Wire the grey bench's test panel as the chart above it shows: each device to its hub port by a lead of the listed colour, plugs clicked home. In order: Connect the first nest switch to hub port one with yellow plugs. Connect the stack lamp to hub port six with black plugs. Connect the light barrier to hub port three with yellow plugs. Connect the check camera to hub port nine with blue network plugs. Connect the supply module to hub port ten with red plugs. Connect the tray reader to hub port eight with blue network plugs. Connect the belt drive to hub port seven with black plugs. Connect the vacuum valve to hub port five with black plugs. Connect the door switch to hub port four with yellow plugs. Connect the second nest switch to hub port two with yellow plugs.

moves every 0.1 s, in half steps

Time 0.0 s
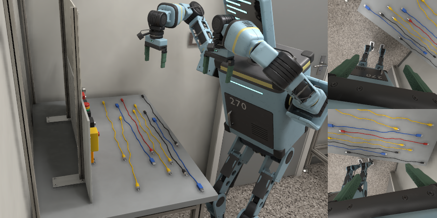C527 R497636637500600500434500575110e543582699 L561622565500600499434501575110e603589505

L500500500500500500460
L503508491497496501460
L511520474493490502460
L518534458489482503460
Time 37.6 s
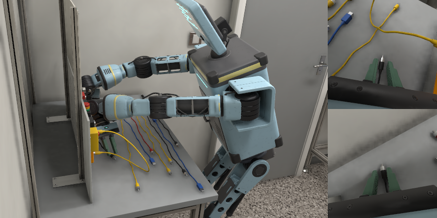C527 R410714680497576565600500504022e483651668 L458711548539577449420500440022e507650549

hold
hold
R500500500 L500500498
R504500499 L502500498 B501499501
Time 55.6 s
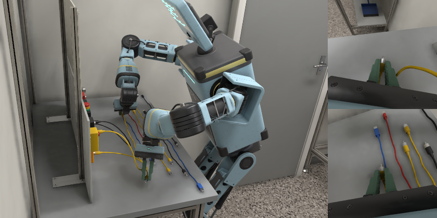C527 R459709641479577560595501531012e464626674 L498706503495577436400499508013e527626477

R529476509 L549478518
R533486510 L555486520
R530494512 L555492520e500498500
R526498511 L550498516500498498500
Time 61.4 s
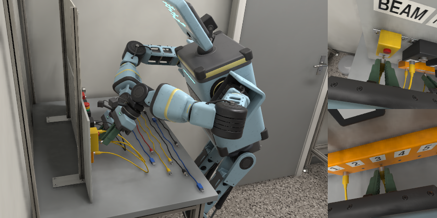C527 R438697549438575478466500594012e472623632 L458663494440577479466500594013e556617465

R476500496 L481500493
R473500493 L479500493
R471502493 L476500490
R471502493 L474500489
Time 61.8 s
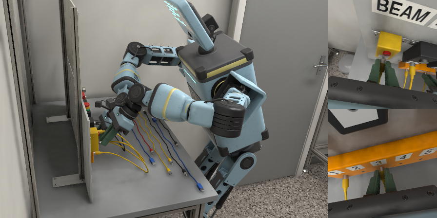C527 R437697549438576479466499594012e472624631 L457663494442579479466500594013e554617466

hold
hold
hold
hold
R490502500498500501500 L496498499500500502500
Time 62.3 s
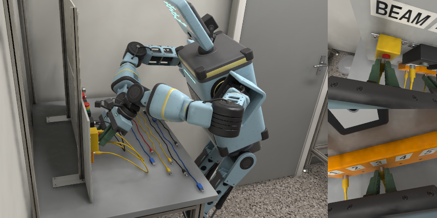C527 R437697549438576479466499594012e472624631 L456663493442578479466500594013e553617466

R501502502500500500512 L504500501500500500511
R503502503
L503500503
R504498501
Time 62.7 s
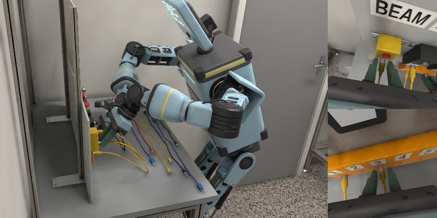C527 R437697549439576479466499594024e472623632 L456663494442579479466500594024e554617465

R504498501 L504498501
R513492505 L514492503
R528484511 L527486509
R547472518500502500500 L542480514500498500500
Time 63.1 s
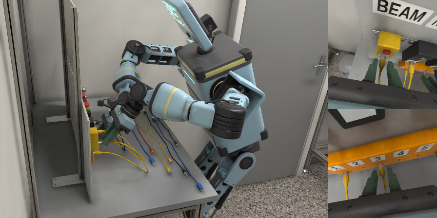C527 R440695550438576479466499594024e472621633 L459662495442578479466500594024e556617465

R562466524500504500500 L553478517500496500500
R579460530500506500500 L565478522500494500500
R588456534500508500500 L572480524500492500500e538494495
R584458535500510500500 L572486518500486500500
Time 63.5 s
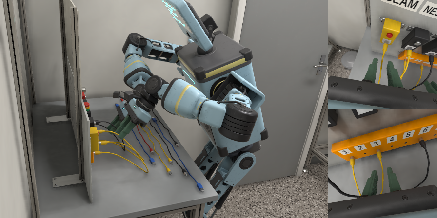C527 R457686556438576481470500595024e473613636 L473657499442578477462500593024e564617463

R574464533500512500500e514462495 L568496508500480498500
R553476527502514499500e513472489 L559506496500474498500
R530486520502516499500 L551514484500466500500
R507500514500518498500 L545526474499458498500
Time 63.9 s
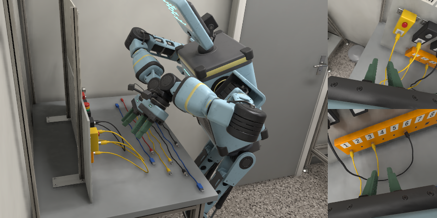C527 R469680562436576487480499598024e475607634 L486657499447578466445499583024e568617462

R487508509500518500500 L541530467499454498500
R475514508500518500500 L540532462500452500500
R469516507500518500500 L543534459500448500500
R468516504500518500500 L545534460498448500500
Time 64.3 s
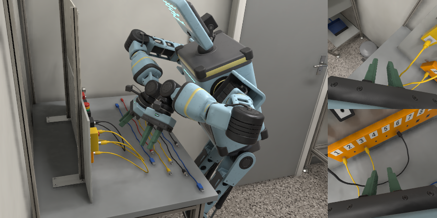C527 R465682564435576495492500600024e475609633 L494663492461578451421500562024e567619462

R468516504500518500500 L546534464499452498500
R472514504500516500500 L543530469500458498500
R479512503500512500500 L537526476500464500500
R483508502500510500500 L531520483500470500500
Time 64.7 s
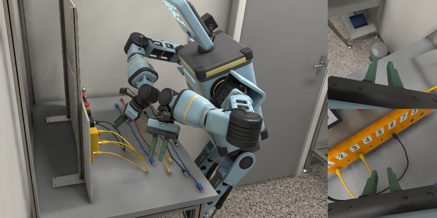C527 R459686565435576503505500600024e475612631 L504670485481578440405500531024e567622462

R487506503500508500500 L524514487500478500500
L512508493
L504502499
L500500500500500500500
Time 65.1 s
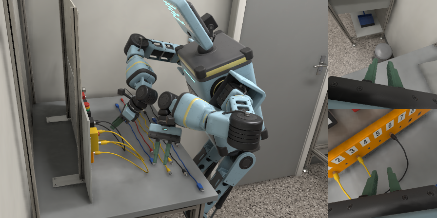C527 R456687565436576506509499600024e475613631 L508673482488578438402500519024e568623461

hold
R498500500 B499500499
L500500502 B496497490
B490493474
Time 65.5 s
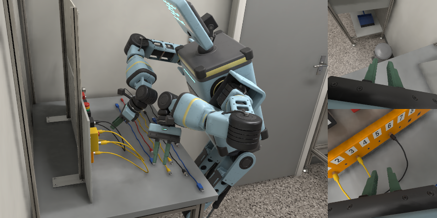C527 R456687567436576507510499599024e475613633 L507673483488578438402500519024e567623462

B483489458
L503496505 B477486445
R504498503 B474484439
B475484439
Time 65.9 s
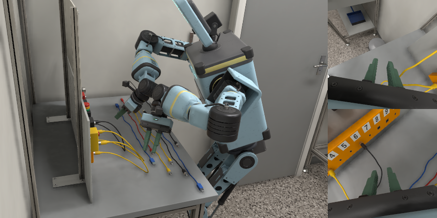C527 R459687594437576517526500597024e488613655 L497673503478578441406500535024e552623473

B478486445
B482488455
B489492472
B496497489
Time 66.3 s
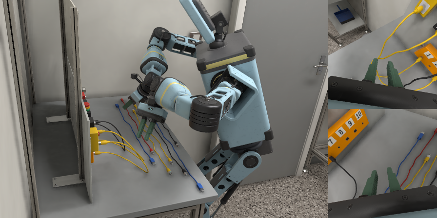C527 R465687617440576525538500592024e502613674 L490673522470578444412500547024e541623484

R498502496500500500500
R496502496
hold
hold
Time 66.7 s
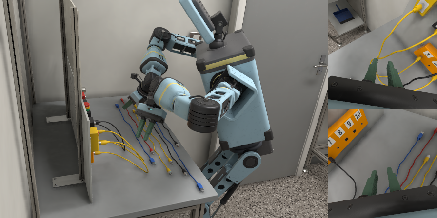C527 R465687616440576525538500592024e502613674 L489673521470578445412500547024e540623484

hold
hold
R498500502 L500502500
R497502516500506500500 L504506506500494500500
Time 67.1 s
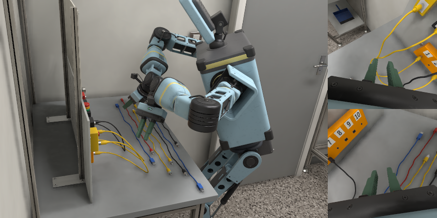C527 R465687617440576525538500592024e502613674 L490673522470578445412500547024e540623484

R496506534500512500500 L509512513500488500500
R494510555500518500500 L511518519500482500500
R490512569500524500500 L516524525498476500500
R488514585500530500500 L520530533500470498500
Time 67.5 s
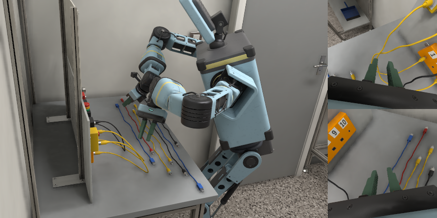C527 R464689628444576533550500586024e501614680 L492677526477577441406500535024e533622488

R487518601500536500500 L525536538500464498500e433486546
R485520611498540500500 L527540542500460500500e431484555
R485520615498542500500 L529542546500458500500e434484558
R485520613500542498500 L529542544500458498500e440490558
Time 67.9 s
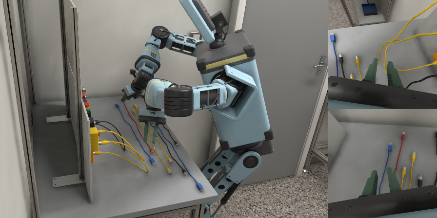C527 R460693652456576547573501568024e501616694 L498686535496577437400500507024e518619499

R485520605500538498500 L527540542500462500500e451502547
R482522591500536500500 L522542537500464500500e459518543
R479524574500532500500 L516540531500468500500
R478528556500526500500 L510540523500474500500
